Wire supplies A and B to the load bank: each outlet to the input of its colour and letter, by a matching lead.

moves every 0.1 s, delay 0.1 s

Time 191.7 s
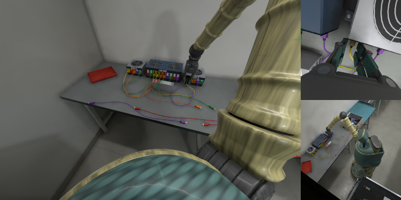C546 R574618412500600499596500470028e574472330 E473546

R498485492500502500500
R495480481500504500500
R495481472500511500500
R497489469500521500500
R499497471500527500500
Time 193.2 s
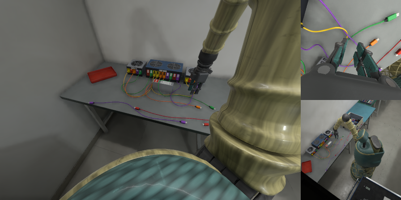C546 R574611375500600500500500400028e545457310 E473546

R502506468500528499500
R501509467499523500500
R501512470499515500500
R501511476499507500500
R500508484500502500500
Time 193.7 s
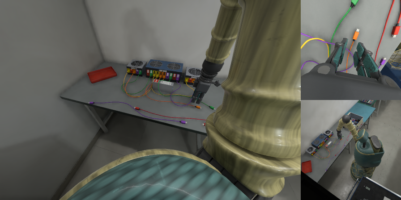C546 R575616359500600500460500408028e537457307 E473546

R499505492
hold
hold
R500499500
hold
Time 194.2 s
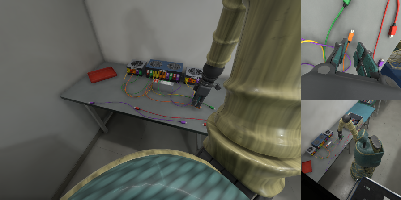C546 R575618356500600500459500409028e539456307 E473546

hold
hold
R500504501500501500500
R502508503
R503514505500501500500
R502518504500501500500
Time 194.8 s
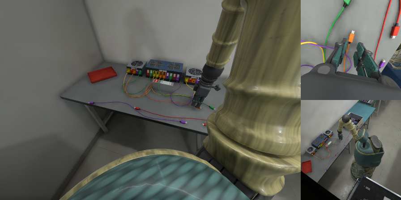C546 R575620357500600500458500409028e540457309 E473546

R501515502
R501509501
R500504499
hold
hold
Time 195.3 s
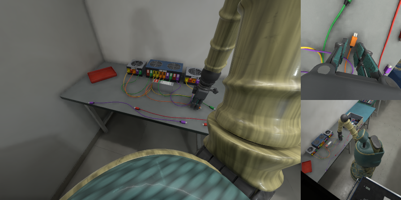C546 R576626358500600500458500409028e544460316 E473546

hold
R500500500500500500471
hold
hold
hold
hold
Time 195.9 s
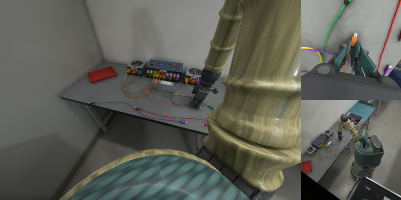C546 R576626358500600500458500409012e545460316 E473546

hold
R500496500
R500491500
R500481504
R501470509
R503469516499492499500
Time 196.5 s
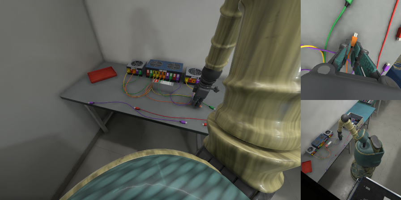C546 R576622359500600500458500409012e542459313 E473546

R504477523500480500500
R506488526500472500500
R506494525500470500500
R504496523500470500500
R504497522501470500500e532502503
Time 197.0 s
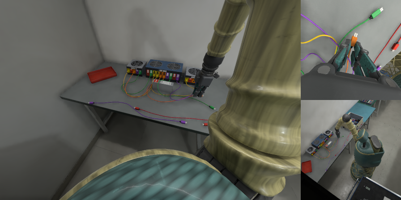C546 R579612370500600499494499400012e543457308 E473546

R505499521501470501500
R505500521500470501500
R504500521500470500500
R503499521501470500500
R504499521501471500500
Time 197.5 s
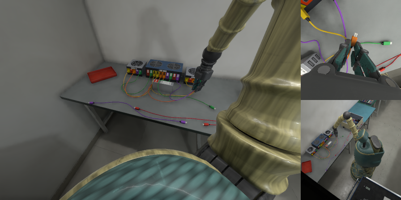C546 R581611382500600499550499413012e560459311 E473546

R504500521501471500500
R504503523500471500500
R505505524500471500500
R506508524500476500500e531515514
R506512523501482500500e526517517
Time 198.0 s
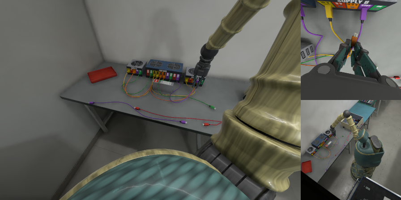C546 R584612395501600499588499453012e575464316 E473546

R505514518501489500500e515514517
R502511512e506510513
R500506506e501505507
Re500502503
hold
